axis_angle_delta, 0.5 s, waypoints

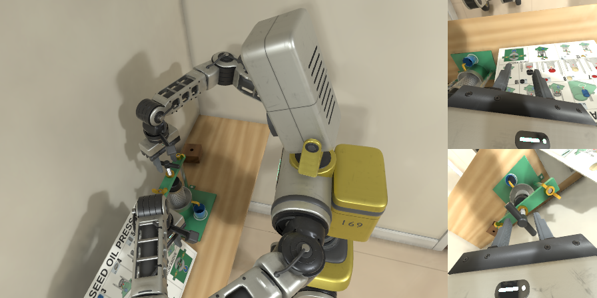R 463 -69 283, 0 0 -100, 48 88 0, 46. L 363 186 241, 0 0 -100, 35 94 0, 44. Base. Camera 79 511 1049, 21 -64 -74, -97 -24 -7

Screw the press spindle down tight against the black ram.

right position: -1.8 -0.8 5.4; rotation: 0.46 -0.05 0.89 0.1
left position: 0.0 0.0 0.0; rotation: 0.76 0.64 0.13 0.2
base: 0.0 0.0 0.0
